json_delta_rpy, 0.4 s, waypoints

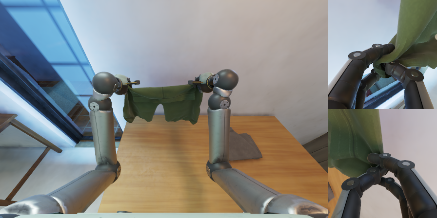R 665 -195 483, 81 8 -57, 57 7 82, 0, tips 0 -1 142, 23 -13 140, 0 12 150, -23 -8 141. L 651 206 482, 82 4 -57, -57 -4 -82, 0, tips 0 3 144, 23 10 141, 0 -14 149, -23 9 142. Base. Head 0 45. Camera 137 0 817, 70 0 -71, 0 -100 0

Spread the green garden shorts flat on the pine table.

{"right": {"position": {"x": 0.7, "y": 0.4, "z": -0.7}, "rotation": {"roll": 0.0, "pitch": 0.0, "yaw": -0.1}, "thumb": {"thumb_x": 0.0, "thumb_y": 18.6, "thumb_z": -12.3}, "index": {"index_x": 0.0, "index_y": 0.1, "index_z": -0.4}, "middle": {"middle_x": 0.0, "middle_y": -26.4, "middle_z": -12.1}, "ring": {"ring_x": 0.0, "ring_y": -1.0, "ring_z": -1.2}}, "left": {"position": {"x": 1.9, "y": 0.7, "z": 1.3}, "rotation": {"roll": 0.1, "pitch": 0.0, "yaw": 0.0}, "thumb": {"thumb_x": 0.0, "thumb_y": -22.3, "thumb_z": -15.1}, "index": {"index_x": 0.0, "index_y": 2.2, "index_z": -1.3}, "middle": {"middle_x": 0.0, "middle_y": 25.1, "middle_z": -10.9}, "ring": {"ring_x": 0.0, "ring_y": 2.5, "ring_z": -1.8}}}
